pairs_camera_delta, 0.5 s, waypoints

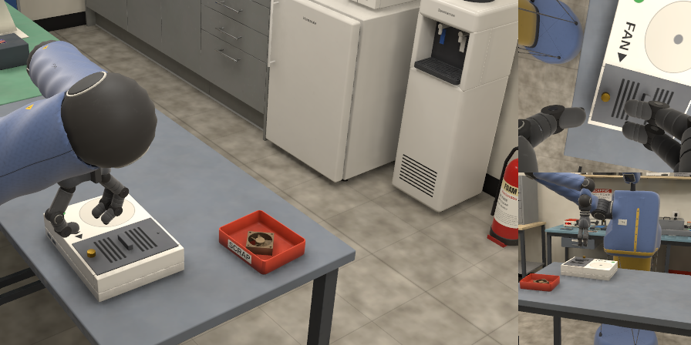R -343 106 1511, -4 86 51, 68 -35 64, 45, tips 0 -34 159, 15 33 160, -15 33 160. Camera 1020, 5 -86 -51

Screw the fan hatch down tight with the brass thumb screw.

position x=+2 y=-29 z=-17 rotation rx=-0.3 ry=-0.1 rz=+0.1 grip=-1 thumb thumb_x=+0 thumb_y=+0 thumb_z=+0 index index_x=+0 index_y=+1 index_z=+0 middle middle_x=+0 middle_y=+0 middle_z=+0
